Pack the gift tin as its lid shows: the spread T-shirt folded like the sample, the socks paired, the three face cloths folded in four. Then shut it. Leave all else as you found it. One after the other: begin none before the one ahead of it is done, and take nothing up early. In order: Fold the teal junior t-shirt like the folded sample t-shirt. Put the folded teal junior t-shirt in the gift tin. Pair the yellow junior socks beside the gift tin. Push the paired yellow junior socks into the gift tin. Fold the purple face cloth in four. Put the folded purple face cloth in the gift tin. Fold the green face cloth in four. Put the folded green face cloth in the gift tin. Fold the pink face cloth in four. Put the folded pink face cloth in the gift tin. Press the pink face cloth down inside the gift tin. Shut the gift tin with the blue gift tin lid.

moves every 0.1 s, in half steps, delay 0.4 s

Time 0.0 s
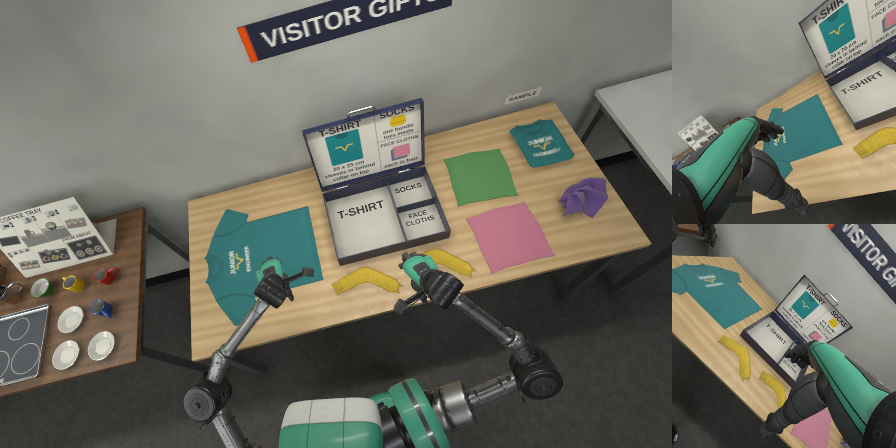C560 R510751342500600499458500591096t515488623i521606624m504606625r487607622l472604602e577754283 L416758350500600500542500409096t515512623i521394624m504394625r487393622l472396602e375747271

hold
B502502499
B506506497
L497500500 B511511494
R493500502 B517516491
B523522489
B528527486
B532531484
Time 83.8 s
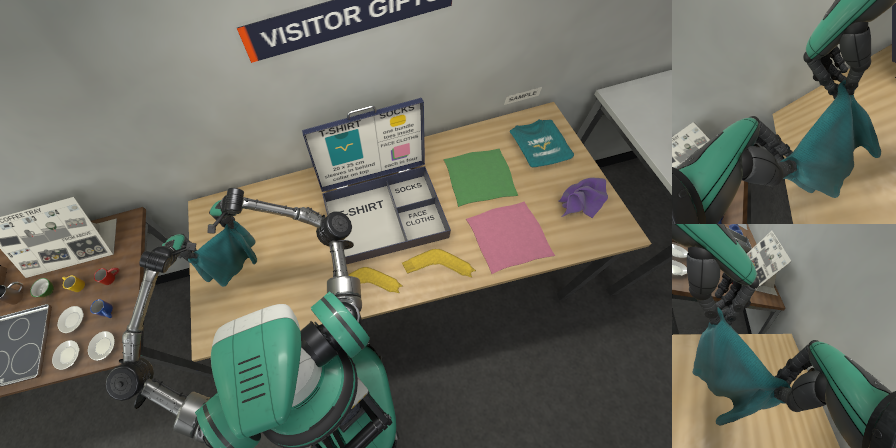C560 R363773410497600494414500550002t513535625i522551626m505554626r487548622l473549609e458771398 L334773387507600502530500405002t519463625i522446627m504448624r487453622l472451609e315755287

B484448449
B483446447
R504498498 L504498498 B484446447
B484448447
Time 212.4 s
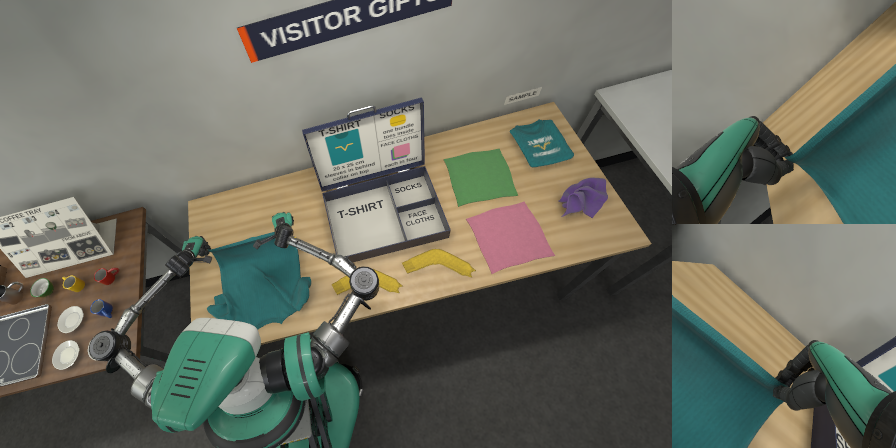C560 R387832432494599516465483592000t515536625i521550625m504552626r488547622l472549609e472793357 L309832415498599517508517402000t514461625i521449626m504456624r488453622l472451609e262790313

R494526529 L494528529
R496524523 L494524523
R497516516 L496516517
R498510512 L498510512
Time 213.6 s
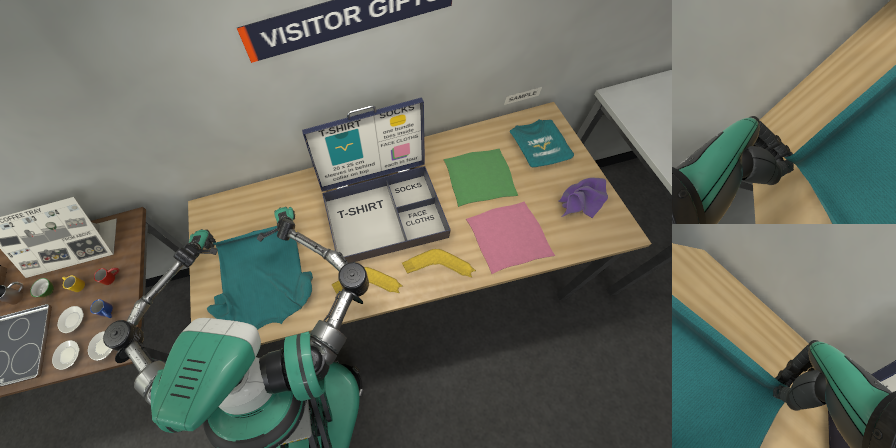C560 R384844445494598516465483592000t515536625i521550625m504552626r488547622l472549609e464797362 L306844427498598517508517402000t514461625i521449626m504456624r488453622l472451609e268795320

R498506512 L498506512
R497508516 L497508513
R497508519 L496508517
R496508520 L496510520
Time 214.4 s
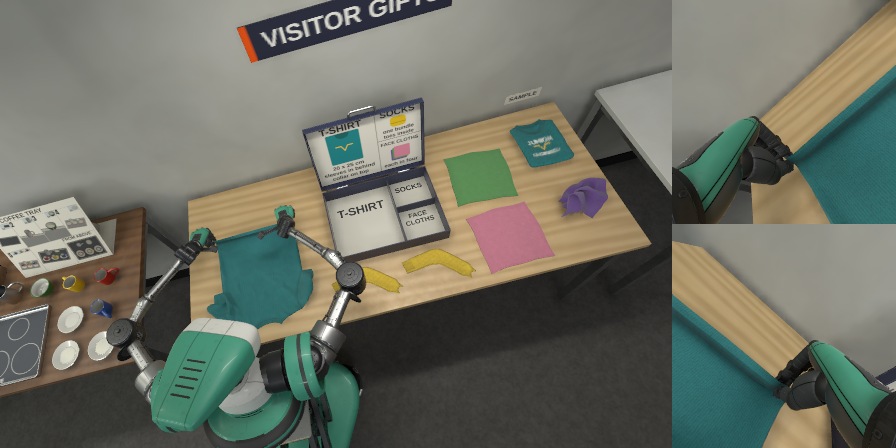C560 R383846449494599516465483592000t515536625i521550625m504552626r488547622l472549609e461798363 L305846431498599517507517402000t514461625i521449626m504456624r488453622l472451609e270796323

R495506522496500499500 L496504523496500499500
R497506516494500498500 L497506516494500501500
R499512507494500498500 L498512506494500501500e512496510
R500518497 L500520497494500501500
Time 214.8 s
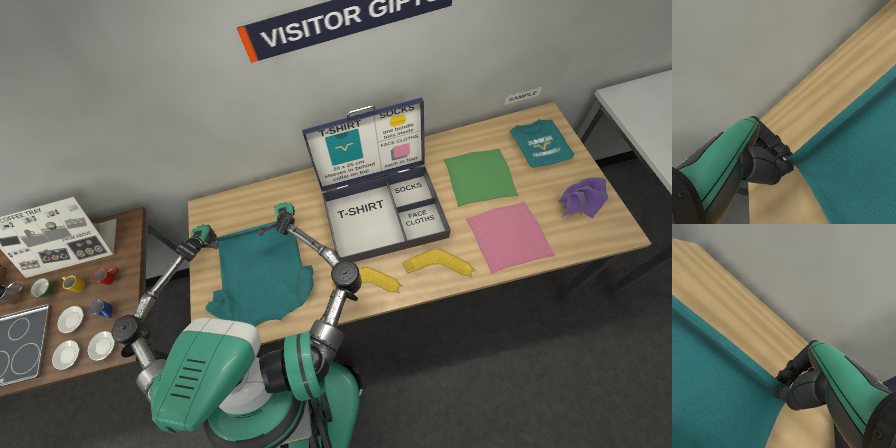C560 R382848454494599516465483592000t515536625i521550625m504552626r488547622l472549609e456799365 L304848436499599516508516402000t514461625i521449626m504456624r488453622l472451609e274797326

R502524494497500497500 L501522496496498499500
R502522494494500498500e496500502 L502522494496498499500
R502518494494500498500 L502518494494500501500
R501514493 L501516493
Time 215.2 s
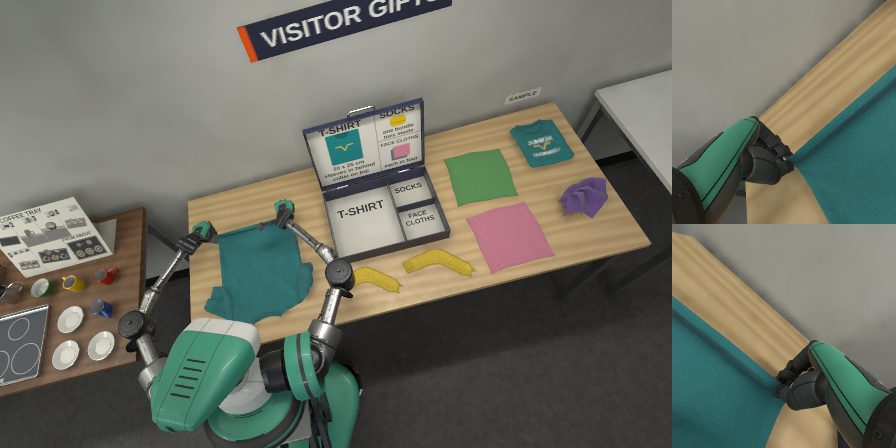C560 R382851456495599511465488593000t515536625i521550625m504552626r488547622l472549609e452800366 L303851439499599512508512401000t514461625i521449626m504456624r488453622l472451609e277797329

R499512494498500499500 L501510496497500500500
R501508496498500499500 L499508494
R501504498 L500502497498500499500
R501502498498500499500
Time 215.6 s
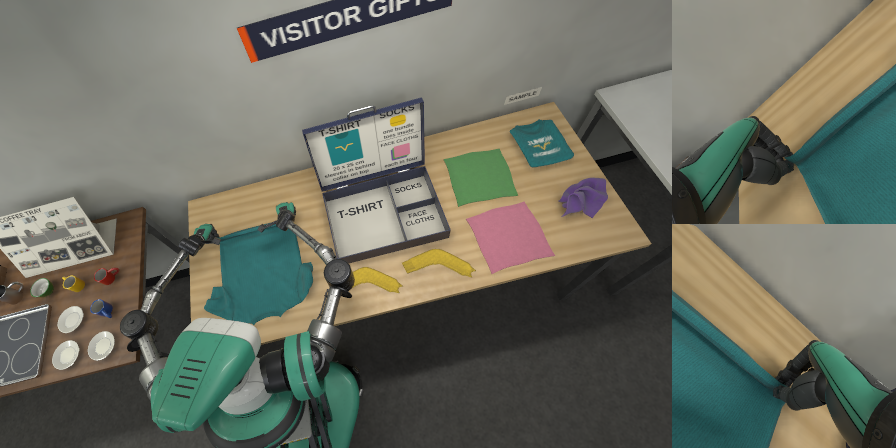C560 R382855455497600508465491593000t515536625i521550625m504552626r488547622l472549609e452800366 L304855437499600508508508401000t514461625i521449626m504456624r488453622l472451609e277799329

L500500500
R500498500
hold
hold
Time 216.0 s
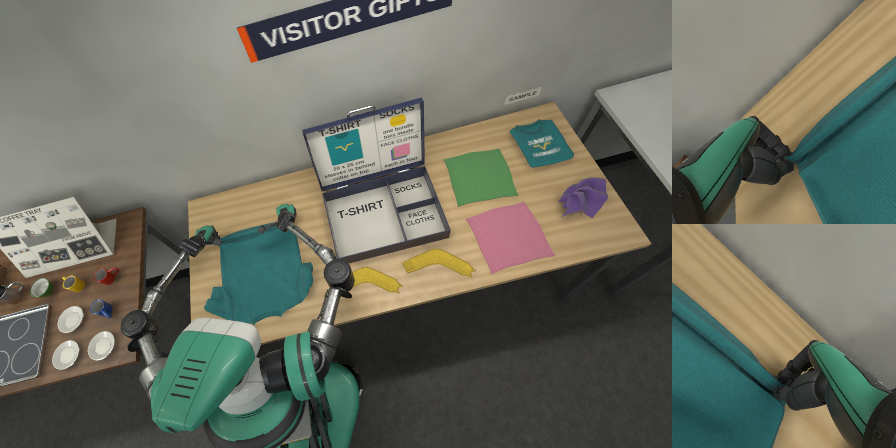C560 R382857454498600507465492593000t515536625i521550625m504552626r488547622l472549609e452801367 L304857436500600507508507401000t514461625i521449626m504456624r488453622l472451609e277799329

Rt504531486i498485493m500493495r499502500l500502501 Lt504472487i498517493m500502498r500498500l499498500
Rt502512495i500504501m500506499r499511501l498512502 Lt502491495i500500498m500491501r499490501l498490501
Rt500489499i500521501m500518500r499523502l499524501 Lt501514500i499483501m499472503r498472502l499477501
Rt500478500i499524500m500523500r500522500l500525500 Lt501521500i499478500m499470501r499470501l500476500
Rt500474500i498523497m500517499r501515499l502516499 Lt501527501i498480499m500478500r501482498
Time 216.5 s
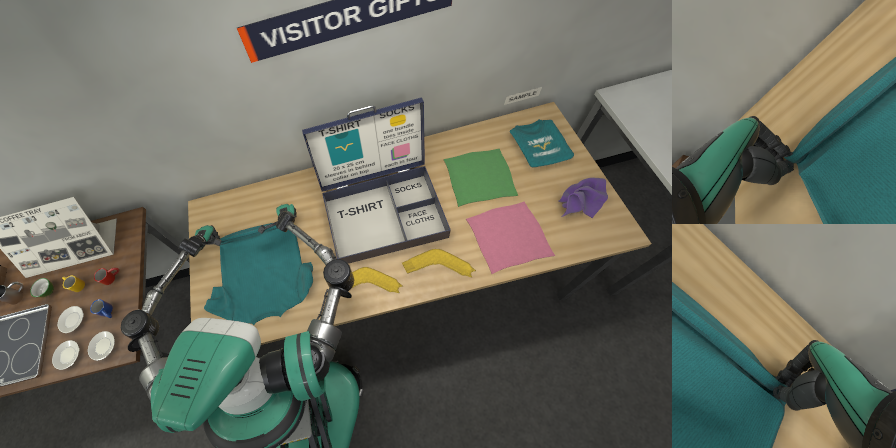C560 R382857454498600507465493593000t515536625i522550626m504552626r487548622l472549609e451801367 L304857437500600507508507401000t514461625i522449626m504456624r488452622l472450609e277799329

Rt500487500i499512498m500510499r501508498l502508499 Lt500514500i499487499m501490499r502494498l501491499
Rt500497500i499504500r501507499l501504499 Lr501499499l502495499
Rm500501500
hold
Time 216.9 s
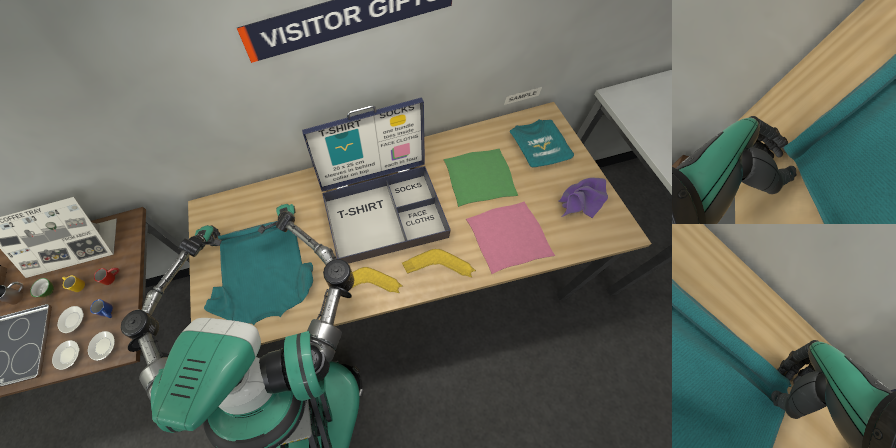C560 R382857454498600507465493593040t515519625i522574626m504574626r487571622l471576610e452801367 L304857437500600507508507401036t516479624i522429626m503426625r487423623l471425610e277799329

Ri500499500 Ll500499500
R503500500
L498498499
hold
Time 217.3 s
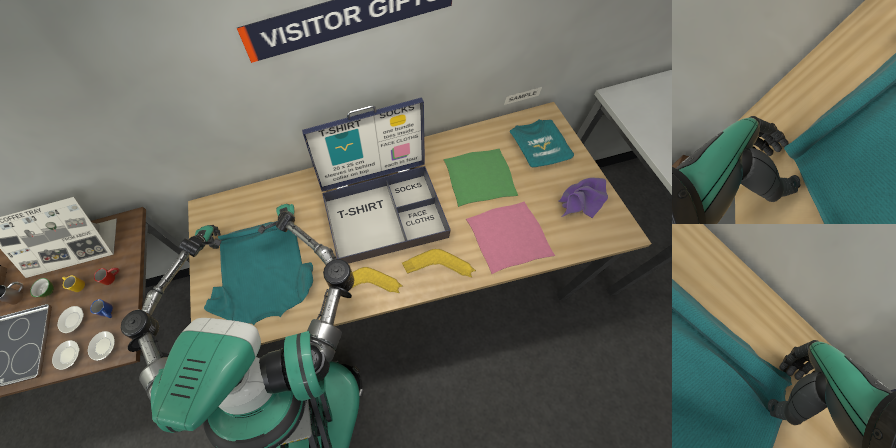C560 R382857454498600507465493593047t515516625i521578626m504577625r488578621l472580609e452801367 L304857437500600507508507401047t515484624i521422625m504423625r488422622l473420609e277799329

L498500499
R503498500 L498500499
hold
R503500500 L498498499
hold
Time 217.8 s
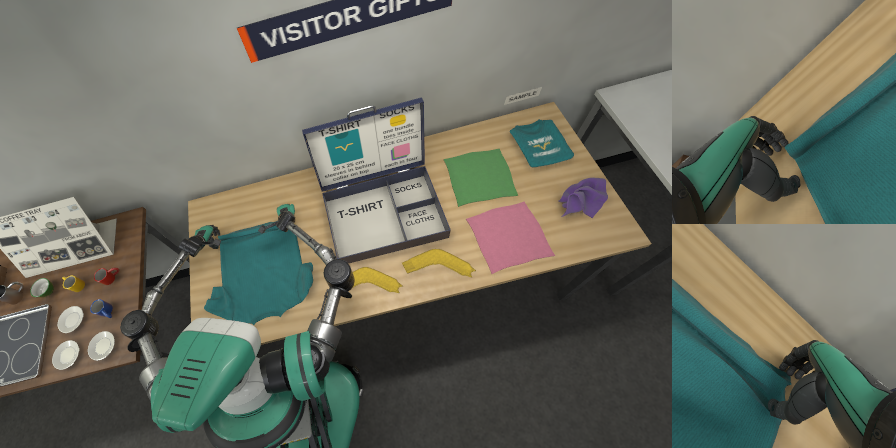C560 R383857454498600507465493593046t515516625i521577626m504577625r488578621l472580609e452801367 L303857436500600507508507401047t515484624i521422625m504423625r488422622l473420609e277799329

R503500500 L498500499
L498500499
hold
R502500501 L498500499
L497500500
